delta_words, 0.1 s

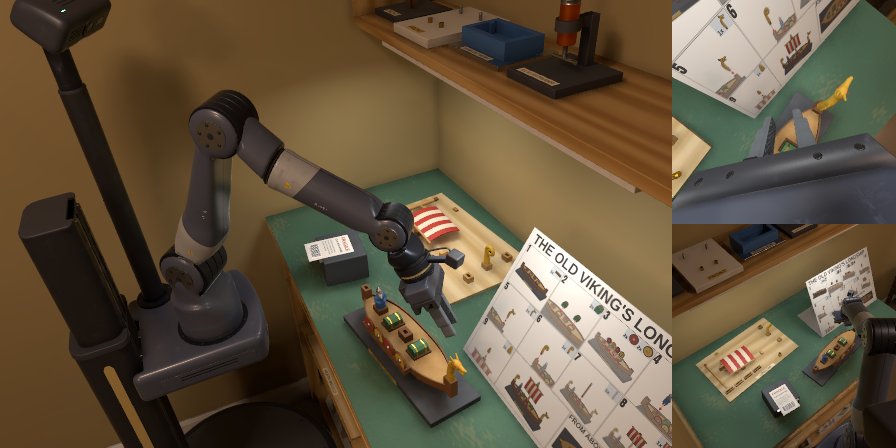R 124 741 735, 41 89 -20, -24 -11 -97, 27. Base. Camera 891, -7 56 83, 99 12 0

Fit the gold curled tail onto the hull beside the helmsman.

R right 11 down 2 away 23 tipnear 1 ccw 9 tipleft 2 B500500500
